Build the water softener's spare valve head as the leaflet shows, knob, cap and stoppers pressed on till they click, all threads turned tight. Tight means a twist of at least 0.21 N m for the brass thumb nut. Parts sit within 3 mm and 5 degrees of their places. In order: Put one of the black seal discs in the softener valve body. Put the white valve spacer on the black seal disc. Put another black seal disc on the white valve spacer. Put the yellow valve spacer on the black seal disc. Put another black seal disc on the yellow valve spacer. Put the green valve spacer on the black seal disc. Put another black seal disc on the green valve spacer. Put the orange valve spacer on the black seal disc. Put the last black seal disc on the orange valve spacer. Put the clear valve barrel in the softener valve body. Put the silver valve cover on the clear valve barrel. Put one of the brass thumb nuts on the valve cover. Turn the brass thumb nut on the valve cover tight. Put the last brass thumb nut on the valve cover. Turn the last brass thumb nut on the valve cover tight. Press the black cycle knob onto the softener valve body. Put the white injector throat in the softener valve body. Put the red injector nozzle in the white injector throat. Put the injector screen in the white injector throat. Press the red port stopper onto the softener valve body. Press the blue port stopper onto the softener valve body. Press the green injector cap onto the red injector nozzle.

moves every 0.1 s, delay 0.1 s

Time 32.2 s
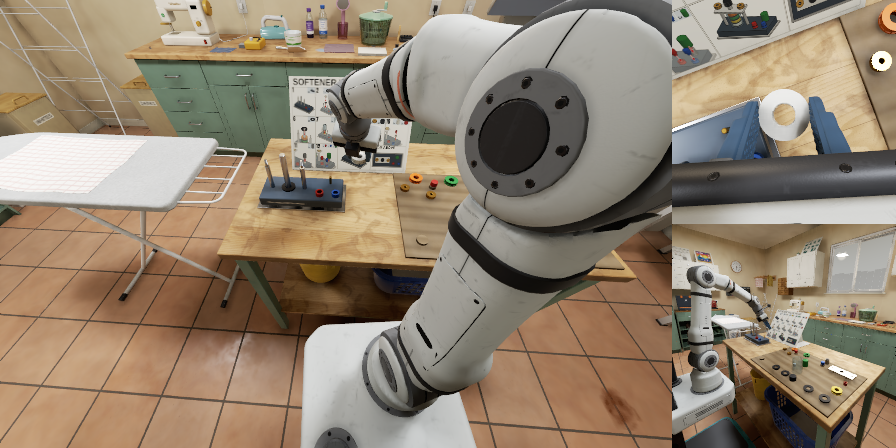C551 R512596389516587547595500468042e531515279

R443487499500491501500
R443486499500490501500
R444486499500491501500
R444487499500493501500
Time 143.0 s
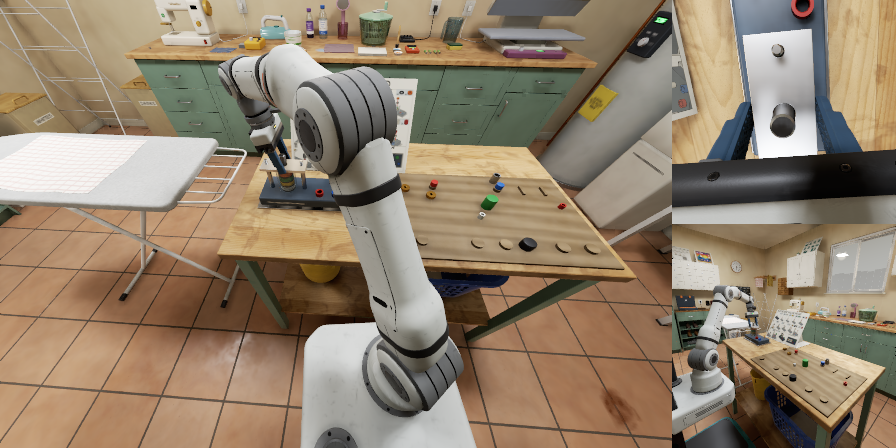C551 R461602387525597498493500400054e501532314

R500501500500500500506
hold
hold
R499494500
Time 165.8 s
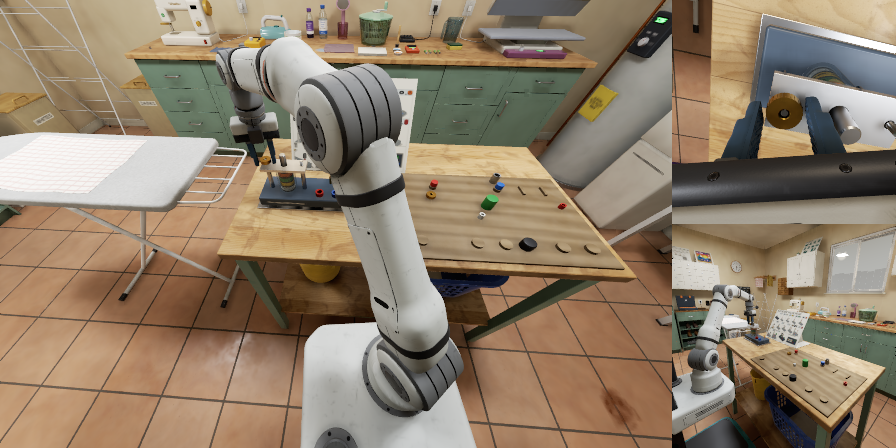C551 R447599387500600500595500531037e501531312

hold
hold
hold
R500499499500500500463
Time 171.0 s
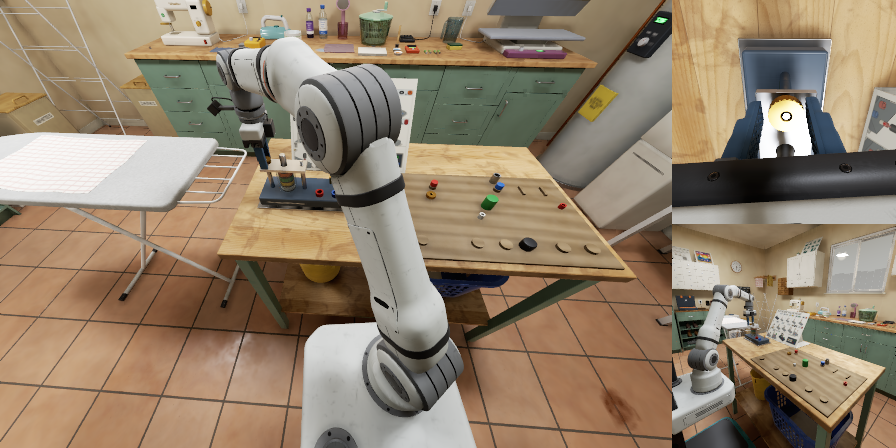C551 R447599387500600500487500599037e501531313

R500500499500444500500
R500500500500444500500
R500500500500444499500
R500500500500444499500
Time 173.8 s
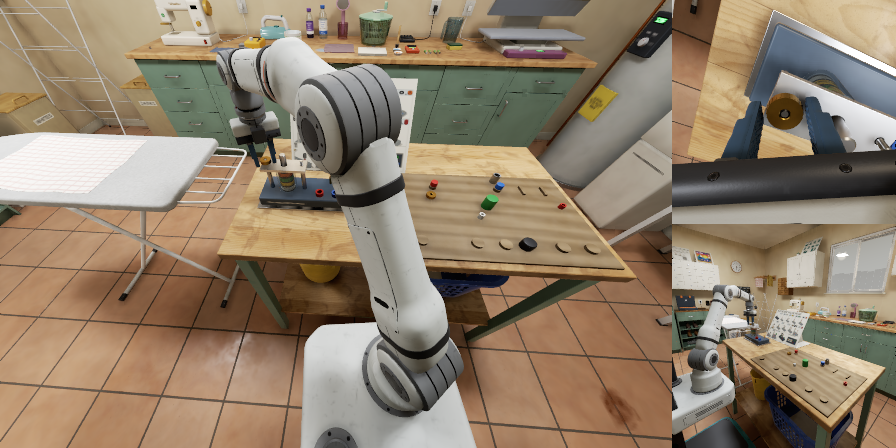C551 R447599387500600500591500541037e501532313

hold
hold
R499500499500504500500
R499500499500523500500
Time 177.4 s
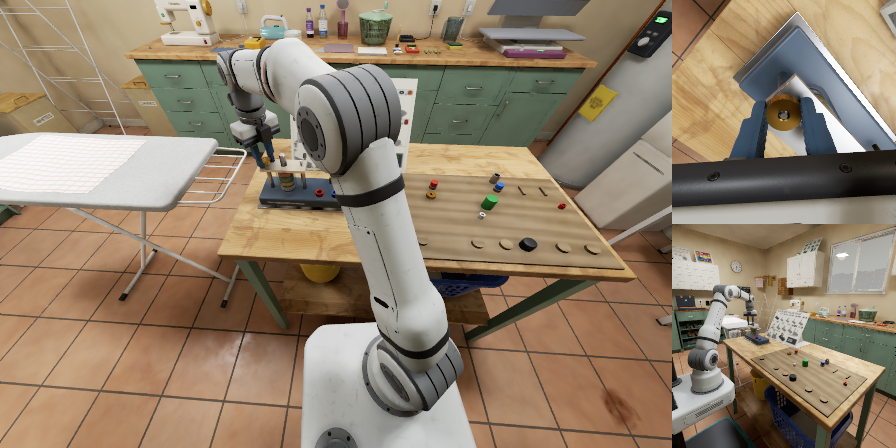C551 R447600387500600500567500574028e501532313

R500500498500500500509
hold
R500499500
R500499500500496500500
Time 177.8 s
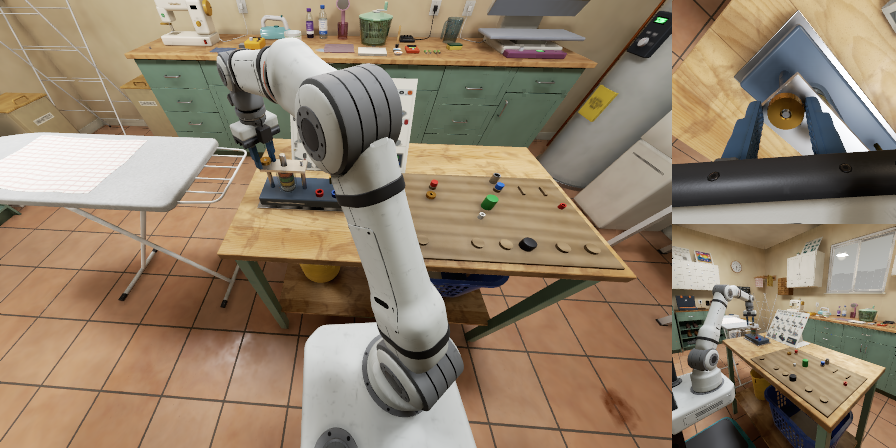C551 R447600387500600500567500574037e501531312

R500500500500477500500
R500500500500456500500
R500500500500446499500
R500499500500444499500
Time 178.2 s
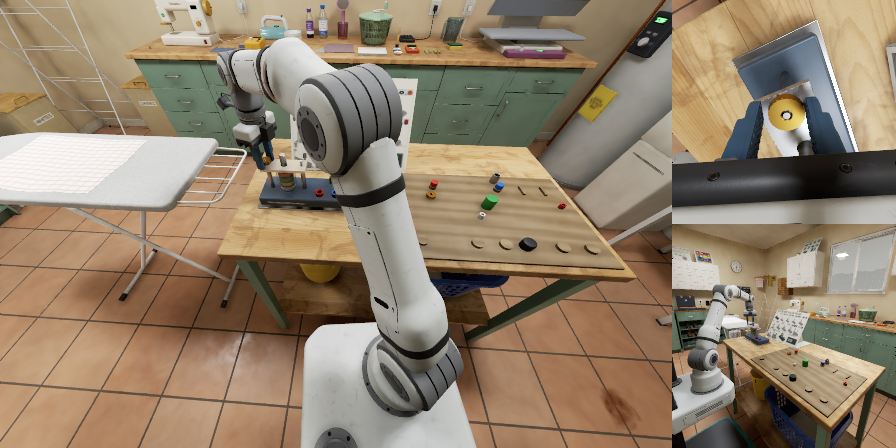C551 R447600387500600500529500596037e502531312

R500500500500444500500
R500500500499444500500
R500500500500444499500
R500500500500444499500
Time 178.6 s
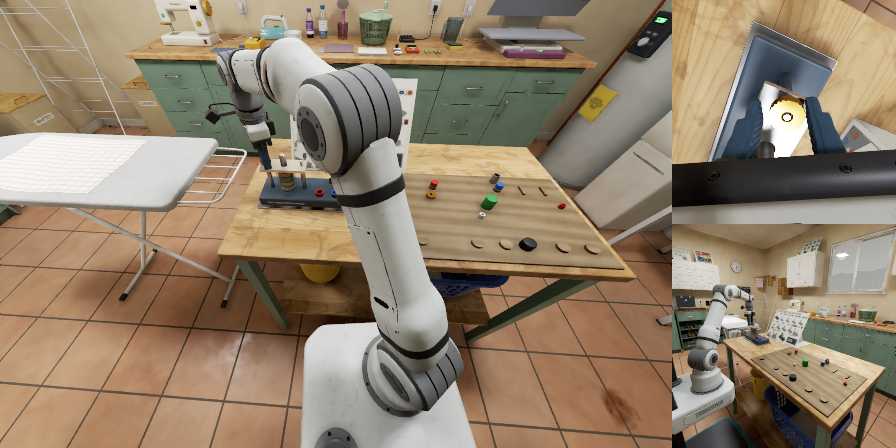C551 R447600387500600500448500586037e501531313

R500499500500444500500
R500499500499444500500
R500500500500444499500
R500500500500444499500
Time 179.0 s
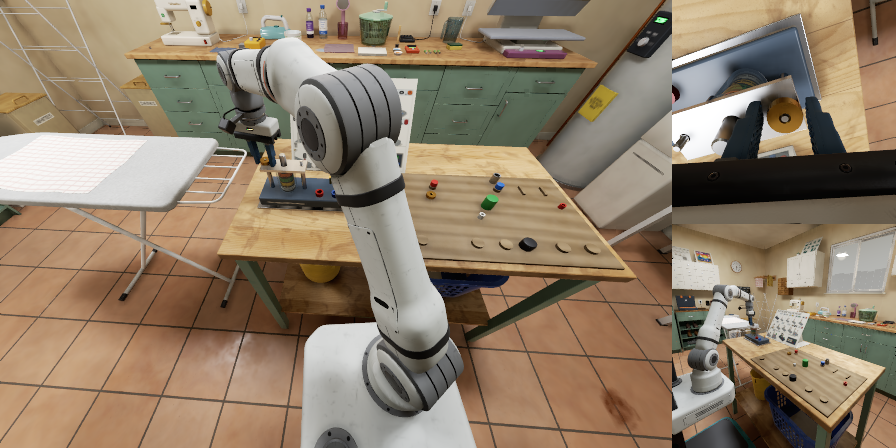C551 R447600387500600500402500519037e501531313

R500500500500444500500
R500500500500444500500
R501500500500444499500
R500499499500444499500
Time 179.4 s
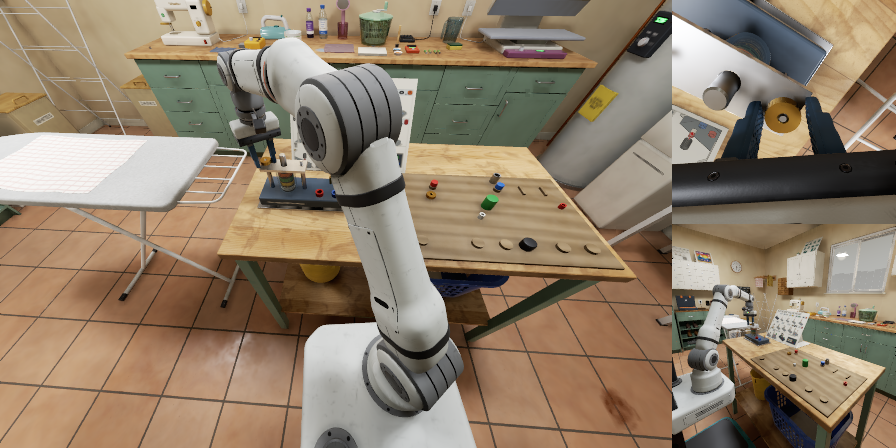C551 R447600387500600500420500440037e502531313

R500500500500444499500
R500500500500444500500
R500500500500444500500
R500499500500444499500
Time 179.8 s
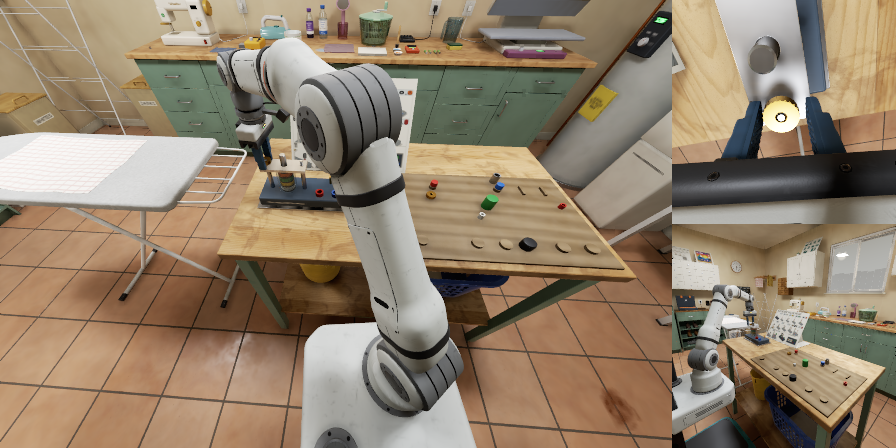C551 R447600387500600500491500400037e502531313

R500499500500444499500
R500500500500444499500
R500500500500444500500
R500500499500444500500
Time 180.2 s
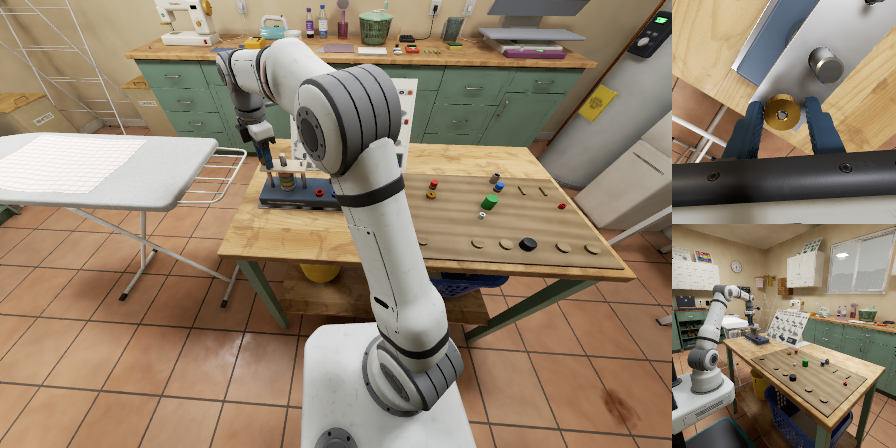C551 R447600387500600500568500427037e501532313

R501500500500444499500
R500500500500444499500
R500500500500444500500
R500499500500448500500
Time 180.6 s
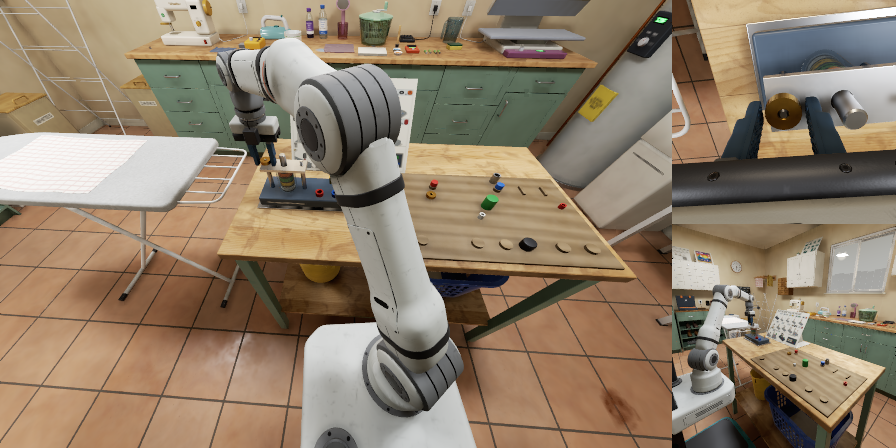C551 R447600387500600500600500502037e501532313

R500499500500468500500
R500500500500488500500
hold
hold
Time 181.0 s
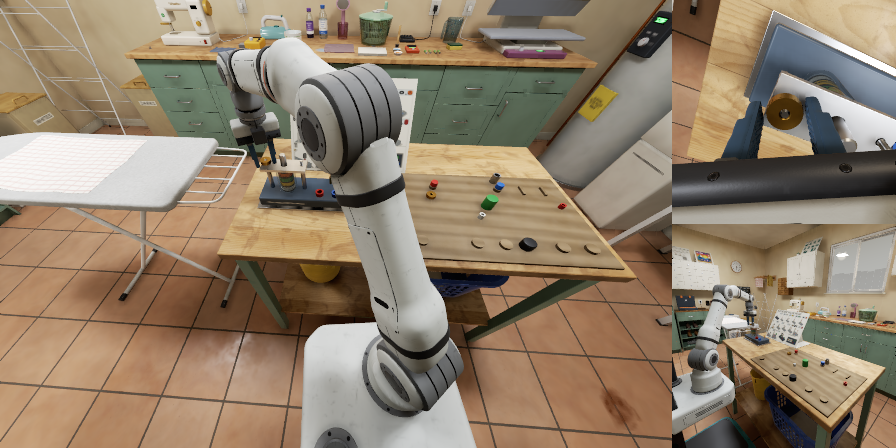C551 R447600387500600500591500541037e502531313

R500500500500501500463
hold
hold
hold
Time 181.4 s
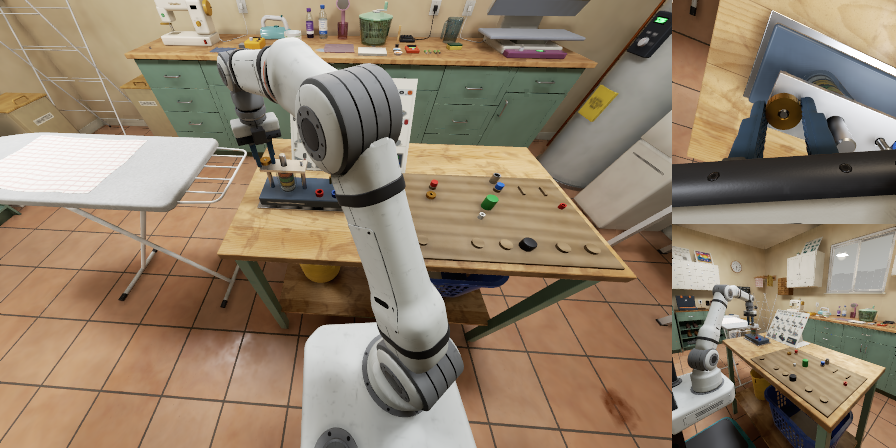C551 R447600387500600500592500540029e502531313

R499500499500503500500
R499500499500521500500
R499500499500540500500
R500500500500549500500
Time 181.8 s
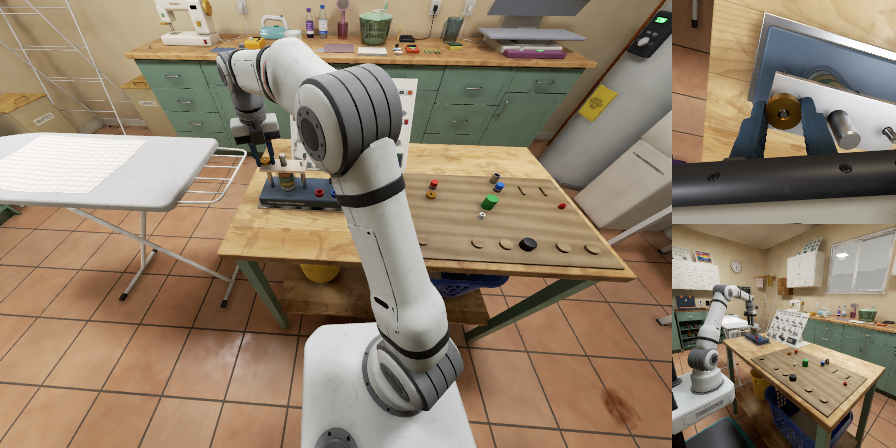C551 R447600387500600500598500520029e501531312

R500500500500550501500
R500500500500550501500
R501500500500551501500
R501500499500551501500
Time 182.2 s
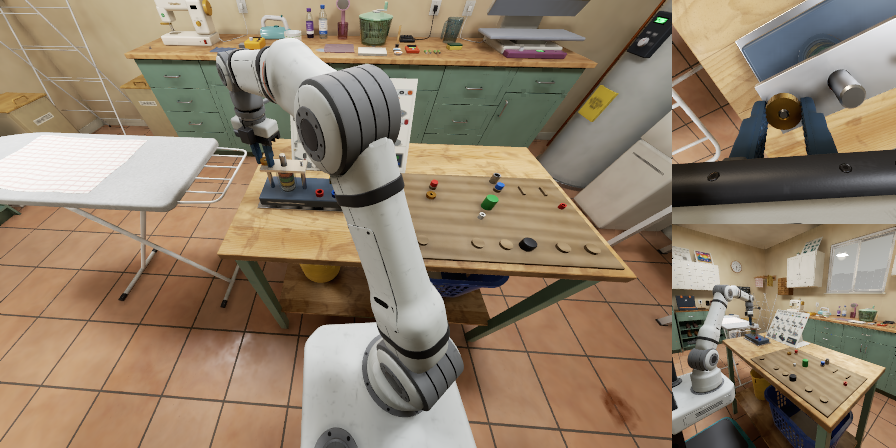C551 R447600387500600500586500448029e501532313

R501500499500550500500
R502500499500550500500
R502500499500551500500
R502500498500551500500
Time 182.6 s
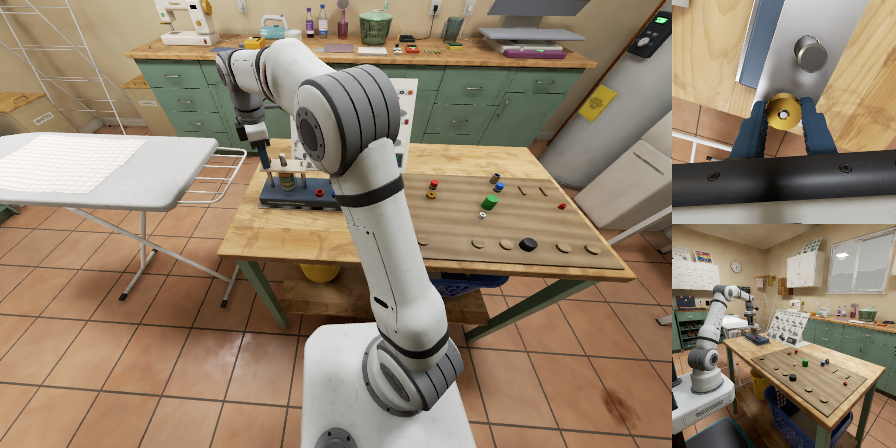C551 R447600387500600500527500404028e501532313

R502500498500551501500
R502500498500550500500
R502500497500550500500
R501500497500551500500
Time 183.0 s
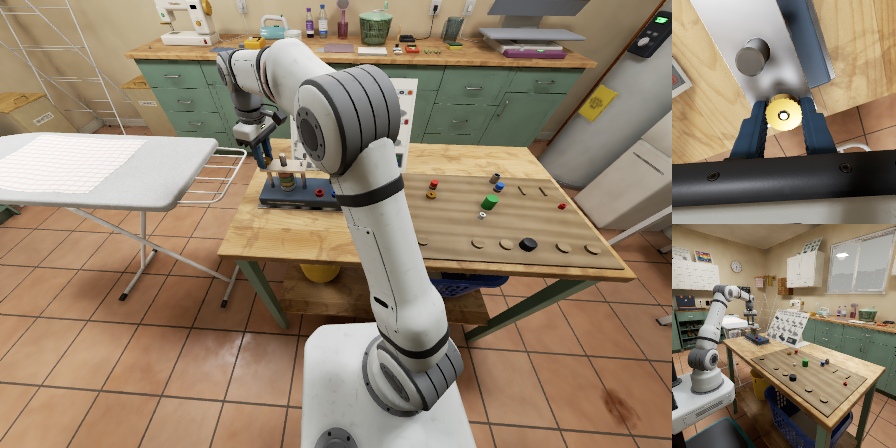C551 R447600387500600500454500411028e501532313

R501500497500548500500
R500500497499531500500
hold
R499500499500503501500
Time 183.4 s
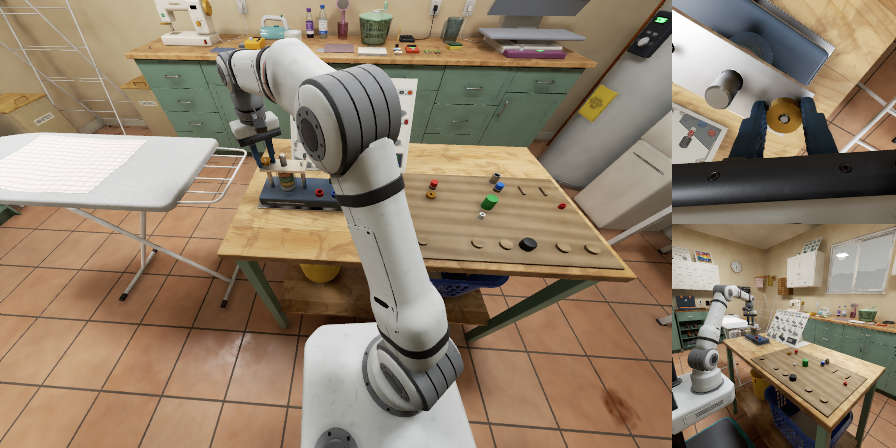C551 R447600387500600500415500448029e501532313

hold
hold
R499500499500510500500
R499500499500518500500
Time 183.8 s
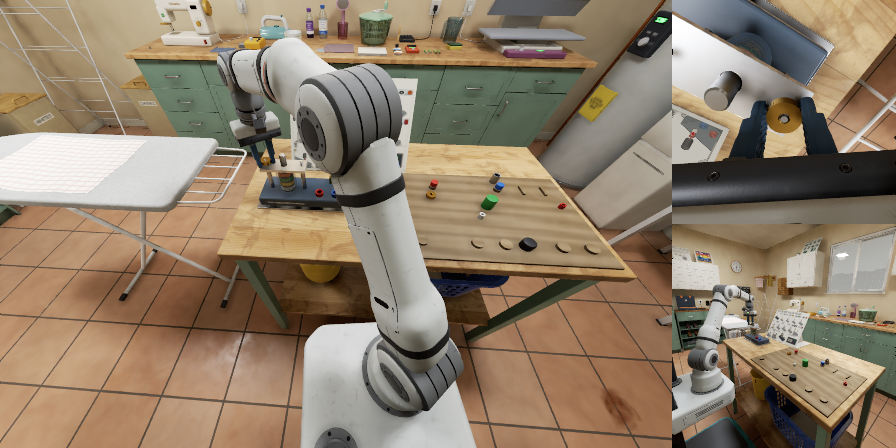C551 R447600387500600500413500450029e501531312

R499500499500513500500
hold
hold
R499500499500510500500
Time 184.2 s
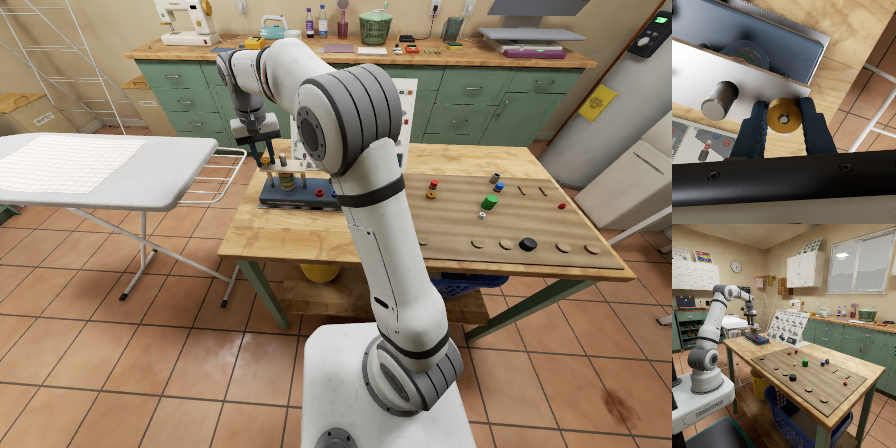C551 R447600387500600500407500464028e501531312

R499500499500517500500
R499500500500513500500
hold
R500500500500503501500
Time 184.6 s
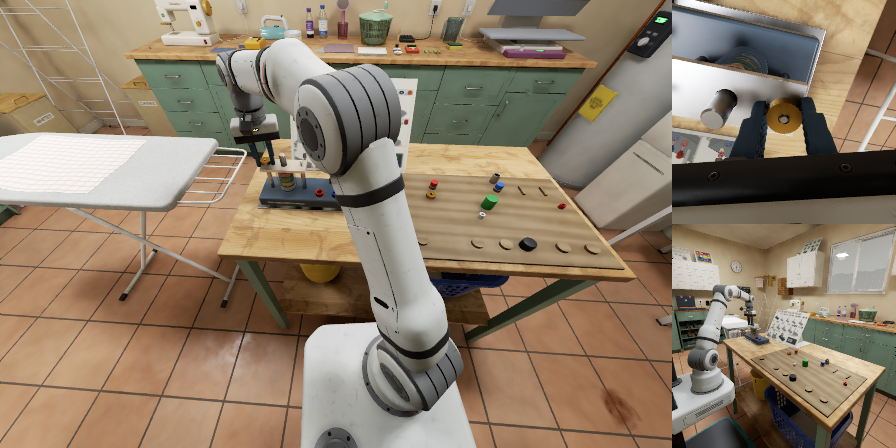C551 R447600387500600500402501478029e501532313

hold
hold
R500500500500501500512
hold
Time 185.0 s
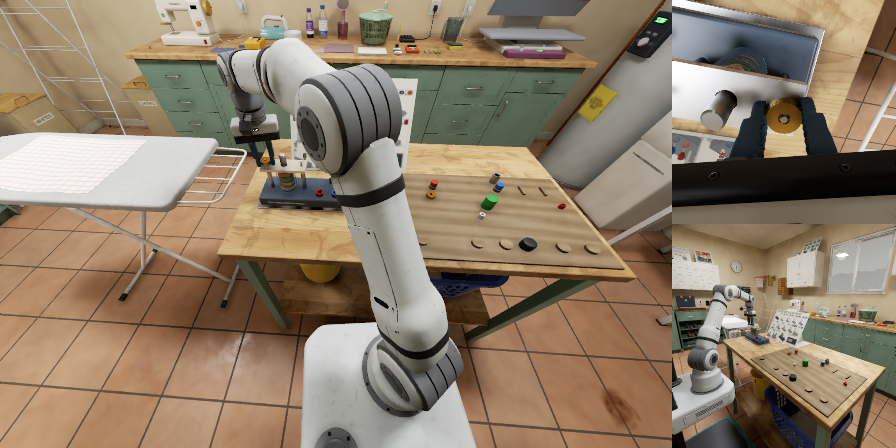C551 R447600387500600500402500479028e501531313

hold
hold
R500497499
R500488499
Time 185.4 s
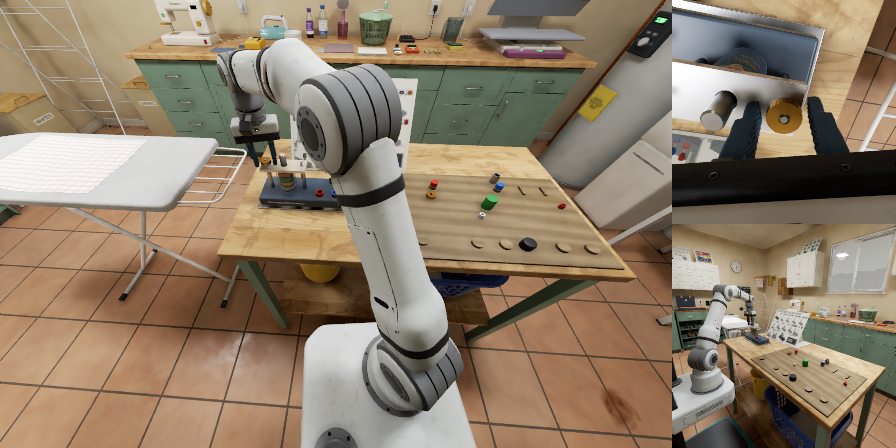C551 R447600387500600500402500480041e501531313

R501477500
R509472500500497500500
R518474500500492500500
R528483499500487500500
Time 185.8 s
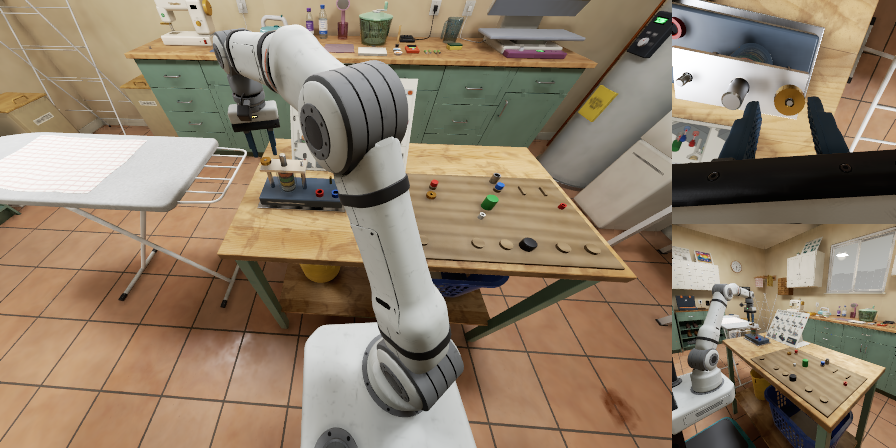C551 R450591387500600500403500477041e503530312

R535493498499484500500
R542501498499482499500
R545504499500481499500
R543505499500482500500
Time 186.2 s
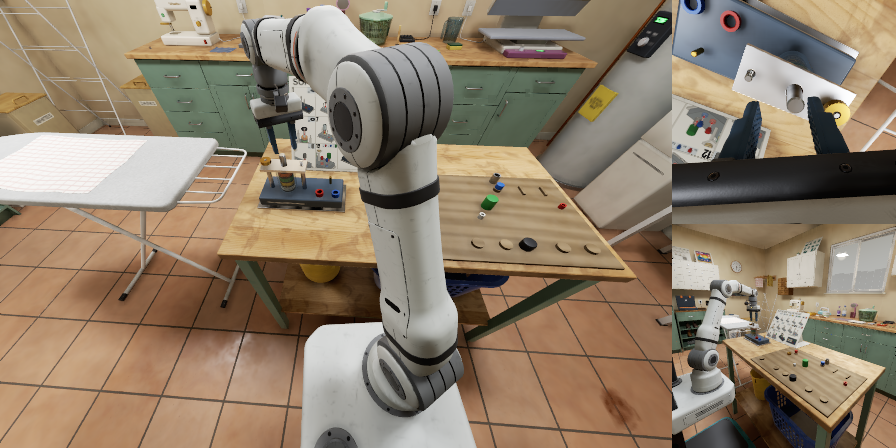C551 R465588386500600500411500454041e511526307

R539506499500482500500
R536508499500482499500
R536508498500482499500
R537509499500481500500
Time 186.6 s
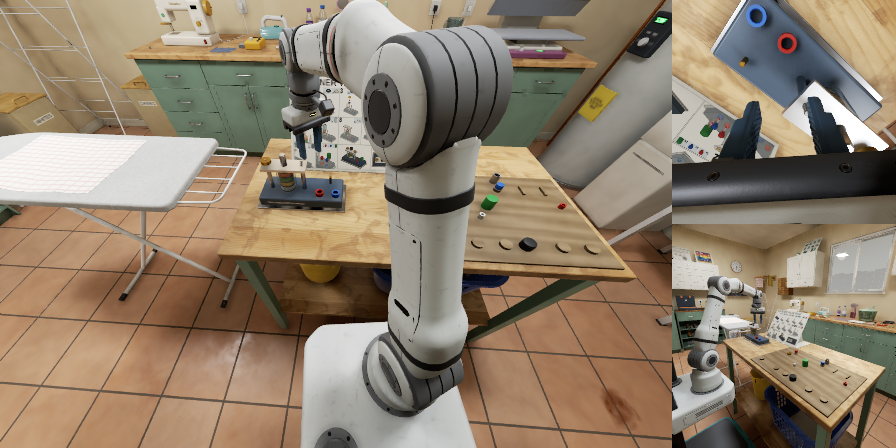C551 R482591386500600500427500432041e519522302

R539510499500481500500
R540511499500482499500
R540511499500482499500
R540511499500482499500
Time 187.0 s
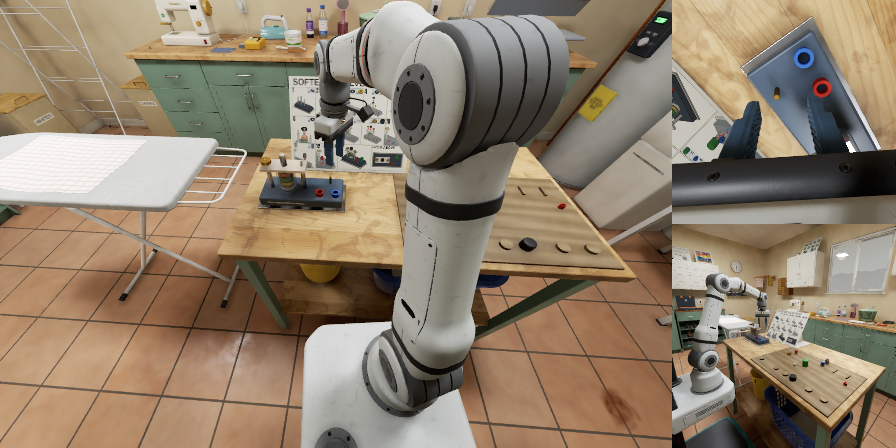C551 R499596386500600500449500414041e524520299

R540511499500482499500
R540511498500481499500
R540511498500481500500
R540511498500482500500
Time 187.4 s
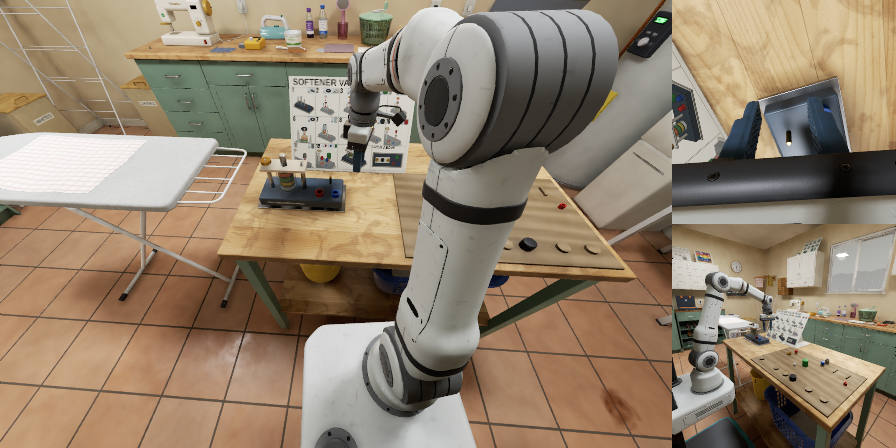C551 R516601385500600500475500403041e529519297

R540511499500482499500
R540511499500482499500
R539511499500482499500
R537510499500481499500
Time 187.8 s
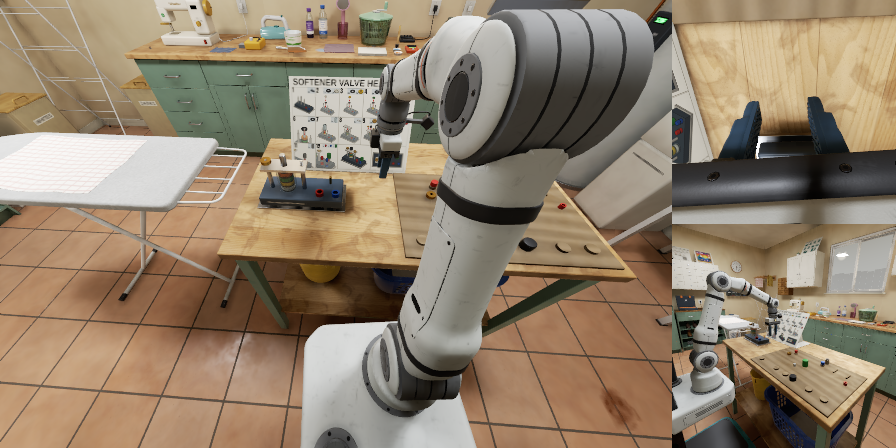C551 R534606385500600500501500400041e534519297

R535509499500481500500
R536509499500482500500
R537510498500482499500
R541510498500481499500
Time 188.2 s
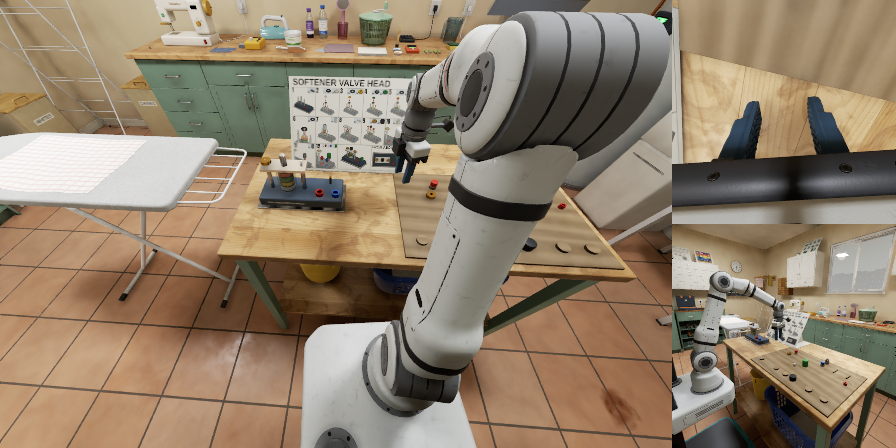C551 R549610384499600500529500404041e538519298

R545511499500482499500
R544511499500483500500
R539509498500483500500
R530506499500486499500
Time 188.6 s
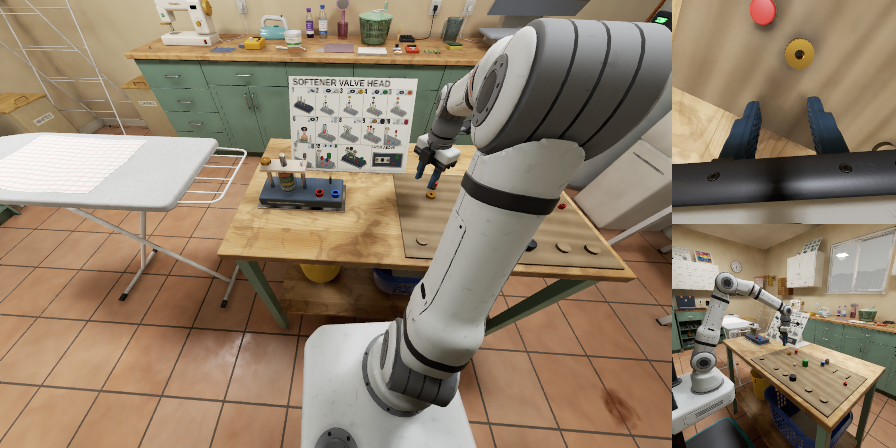C551 R567615384499600500553500415041e544521301

R521504500500491499500
R510502500500495499500
hold
R500500499500500500500
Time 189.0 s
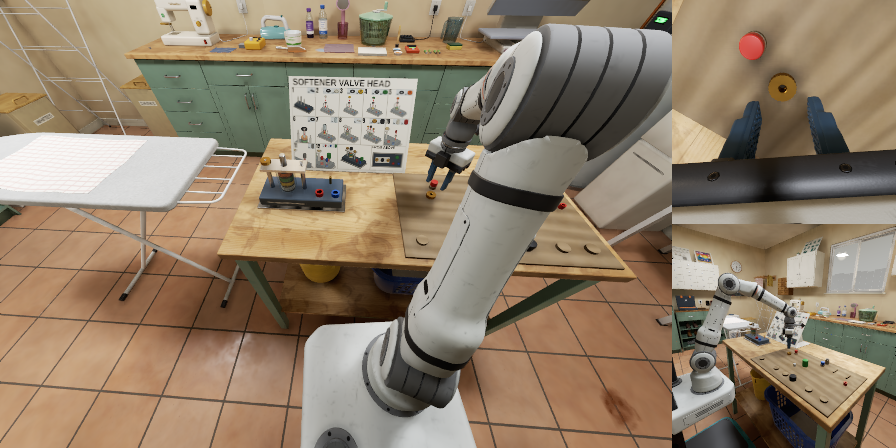C551 R575616384500600500564500423041e547522303

hold
R500501500
R499508501
R500516501
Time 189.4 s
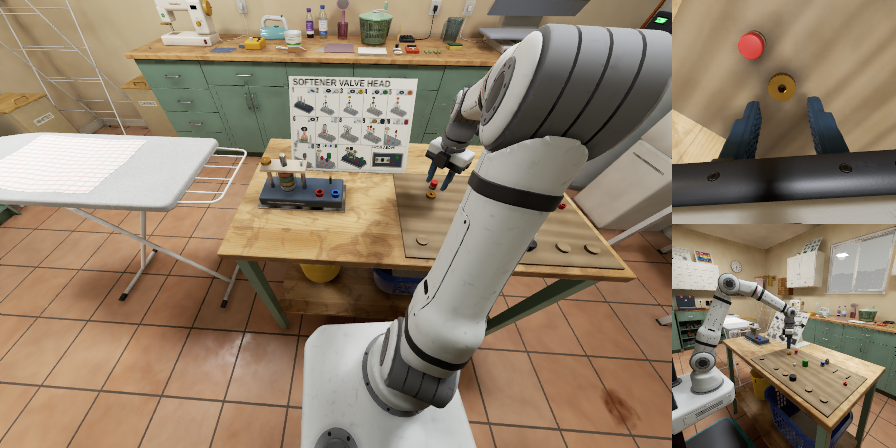C551 R575617384500600500563500423041e547522303

R500522501
R500525500
R500523500
R500517500
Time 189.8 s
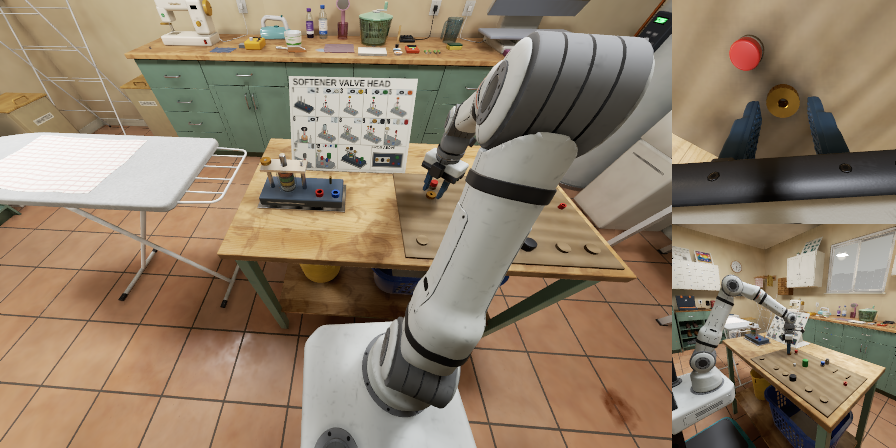C551 R575627384500600500563500423041e548523307

R500508500
R500503500
R500500500
hold
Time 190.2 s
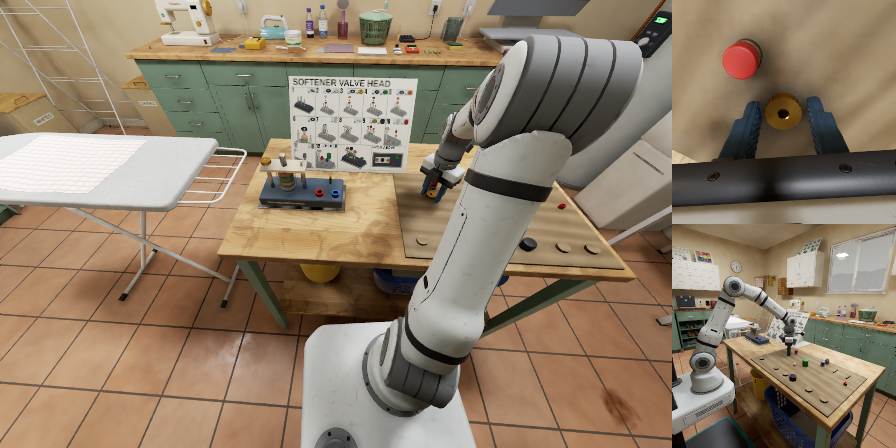C551 R575630384500600500563500423041e549524309

hold
hold
R500500500500500500460
hold
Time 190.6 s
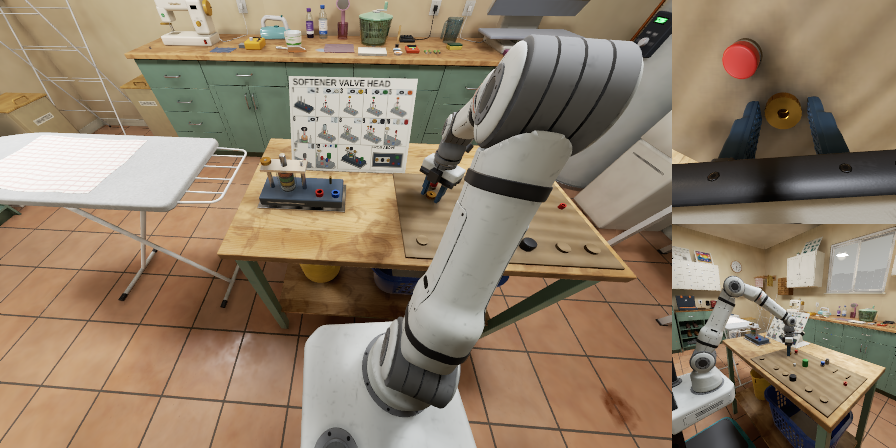C551 R575630384500600500563500423041e549524309

hold
hold
hold
hold
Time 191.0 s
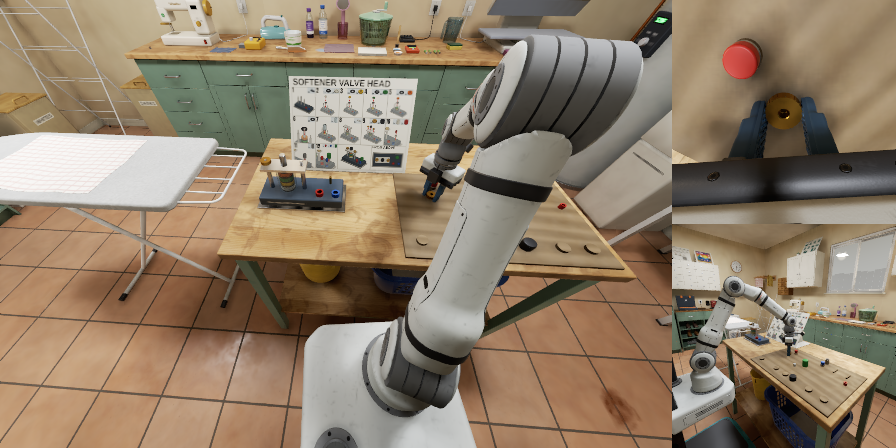C551 R575630384500600500563500422029e549524309

R499493500
R498482500
R489475500500497500500
R474475500500491500500
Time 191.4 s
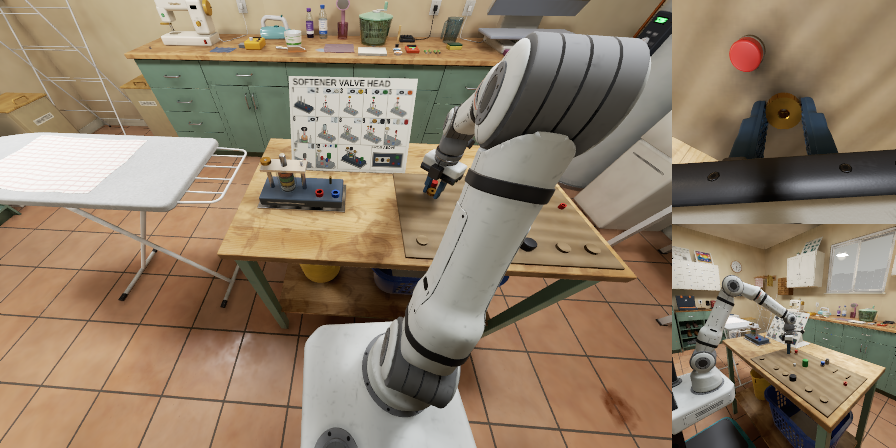C551 R574625384500600500564500423029e548524307

R460477501500487500500
R452479501500485500500
R449480501500484500500
R449481501500483500500
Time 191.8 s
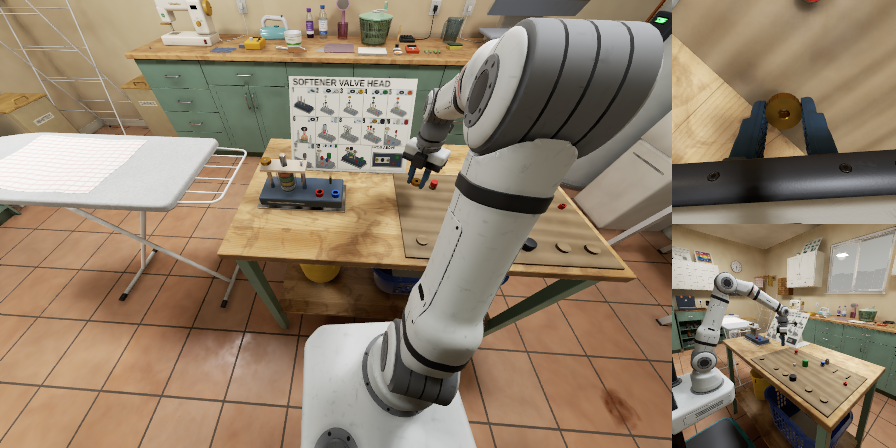C551 R557616384501600500578500437029e542521301

R449481500500483501500
R449481501500484501500
R448481501499484501500
R448481501499483500500
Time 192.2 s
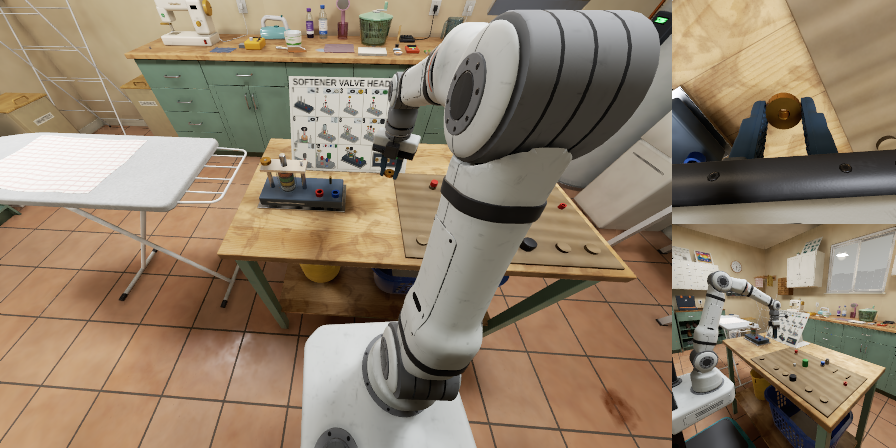C551 R534607385501600500591500458029e535519297

R449481501500483500500
R449481501500484501500
R448481501500484501500
R448482501500483501500
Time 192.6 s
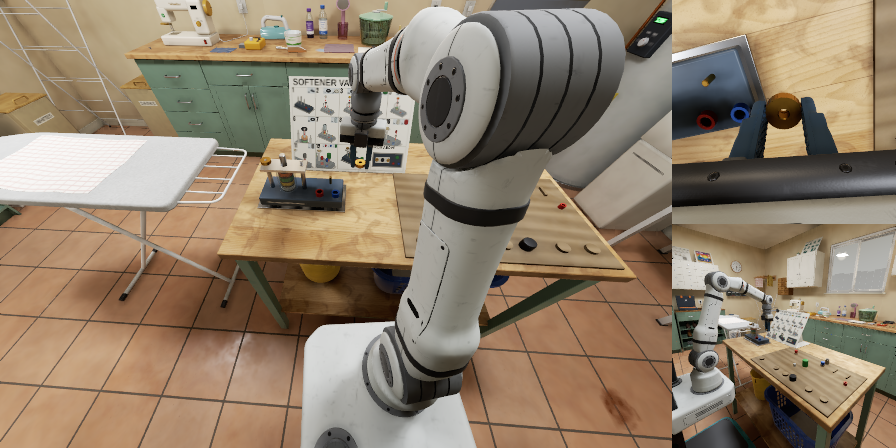C551 R512599385501600500598499482029e530519296

R449481501500483501500
R449481501500484501500
R449482501500484500500
R451483500500484500500
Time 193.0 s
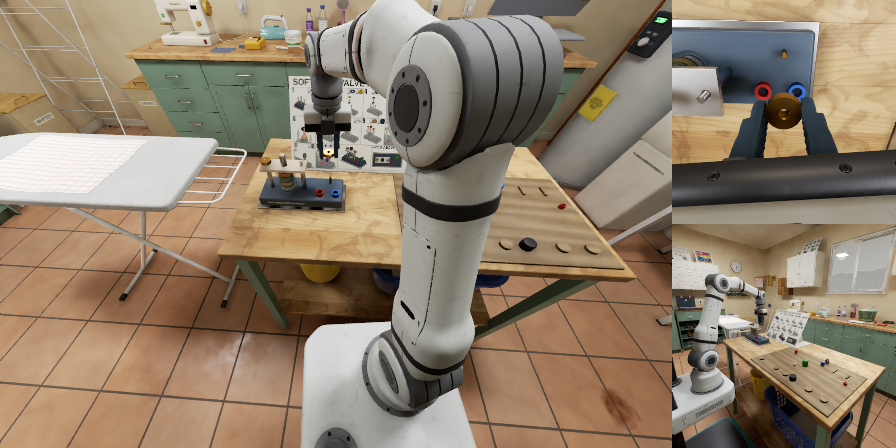C551 R490591385500600500600500507029e523520299

R459485500500487501500
R470489501500491501500
R482493501500495500500
R491497500500497500500
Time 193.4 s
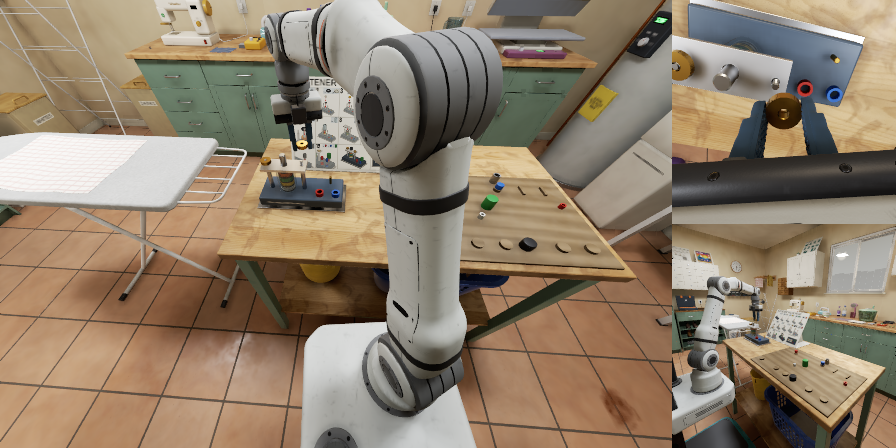C551 R474586385500600500597500524029e517522302

R497498500
hold
hold
hold
